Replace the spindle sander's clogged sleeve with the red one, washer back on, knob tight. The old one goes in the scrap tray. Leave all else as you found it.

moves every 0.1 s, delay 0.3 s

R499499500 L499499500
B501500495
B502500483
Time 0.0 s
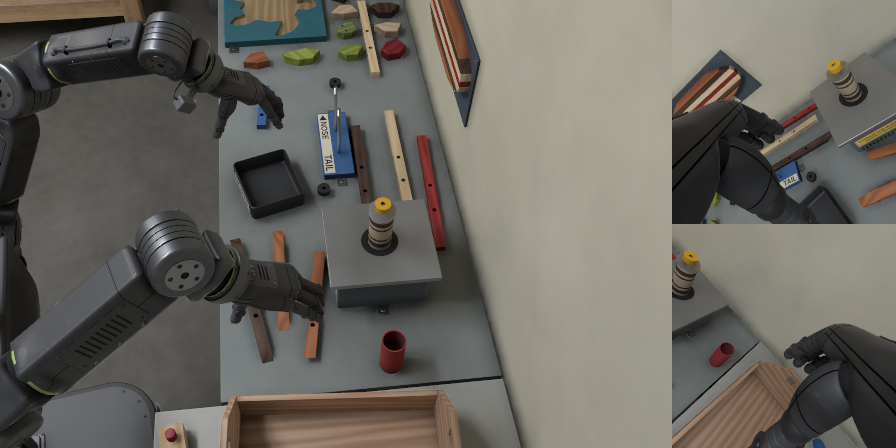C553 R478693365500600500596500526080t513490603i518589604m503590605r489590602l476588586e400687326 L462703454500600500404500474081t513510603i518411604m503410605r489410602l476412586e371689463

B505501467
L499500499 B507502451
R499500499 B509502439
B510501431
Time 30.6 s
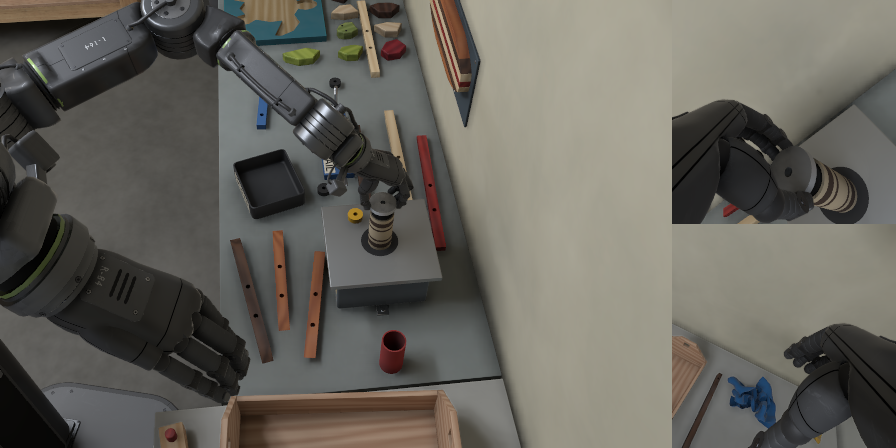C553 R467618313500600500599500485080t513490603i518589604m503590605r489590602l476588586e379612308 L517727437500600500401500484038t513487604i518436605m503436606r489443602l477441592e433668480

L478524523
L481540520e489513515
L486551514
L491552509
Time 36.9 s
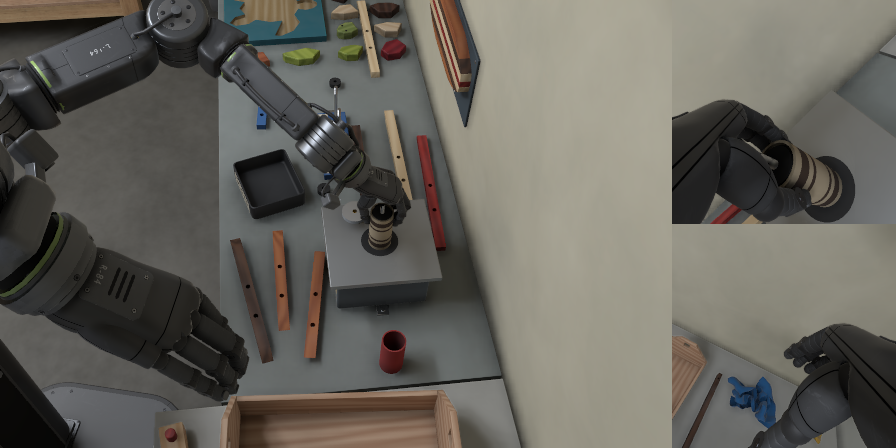C553 R467618313500600500599500485080t513490603i518589604m503590605r489590602l476588586e379612308 L517741437500600500400500497033t512484604i518438606m502439606r489447602l477446592e435674479

L498491500
L498481500
L499471500
L498464499
L498462499t502468489i500520494m502512496
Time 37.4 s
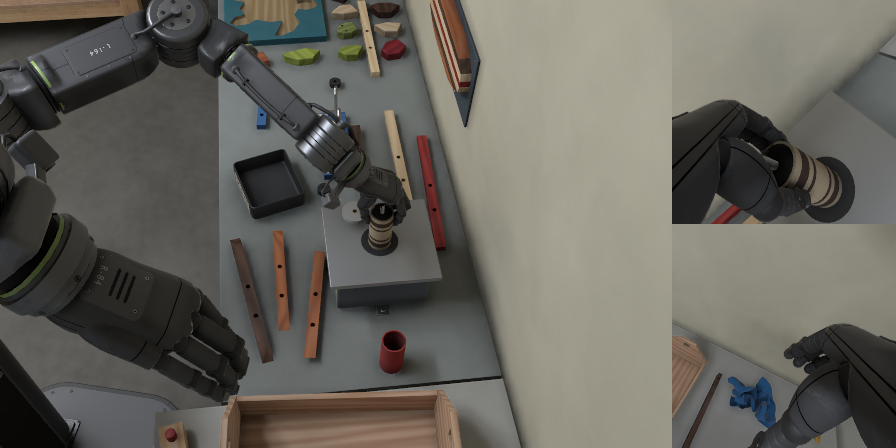C553 R467618313500600500599500485080t513490603i518589604m503590605r489590602l476588586e379612308 L517739437500600500400500497033t513484605i517438606m502439606r489447602l477446592e434674480

L498460499t502470490i500519495e498484499
L498461499t501472491i500518495e499485498
L498461498t501473491i500517495m500511496e498485498
L498463498t501474492e499486497
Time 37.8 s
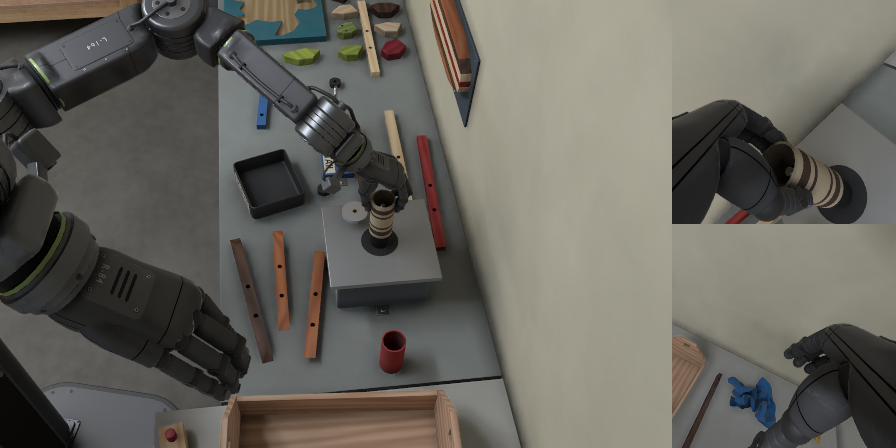C553 R467618313500600500599500485080t513490603i518589604m503590605r489590602l476588586e379612308 L517729437500600500400500497033t513484605i517438606m503439606r489447602l477446592e433670481

L496464500
L490469506500498500500t502472491
L482480515500496500500t503468489i499518495m501512496
L471492528500494500500t503465488i499520494m501513496
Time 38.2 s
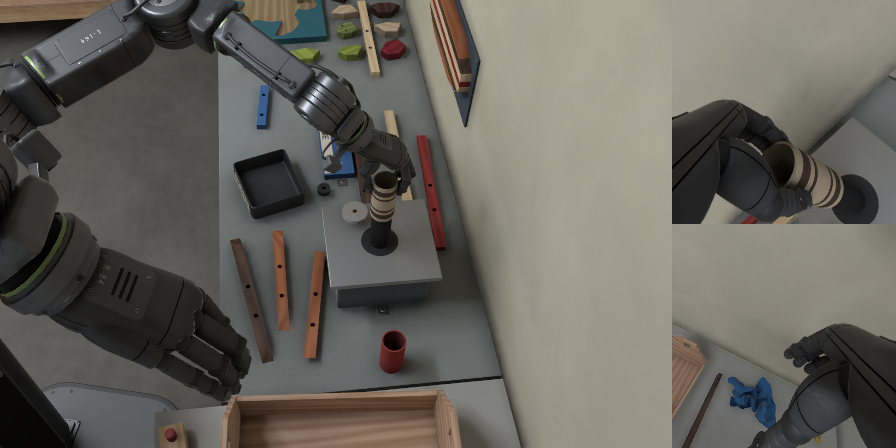C553 R467618313500600500599500485080t513490603i518589604m503590605r489590602l476588586e379612308 L517716437500600500400500497033t513485605i518439606m503440606r489447602l477446592e432664481

L461502538500493500500t503465487
L454510545500493500500
L451516547500492501500e458516540
L451521546500492501500e454518538
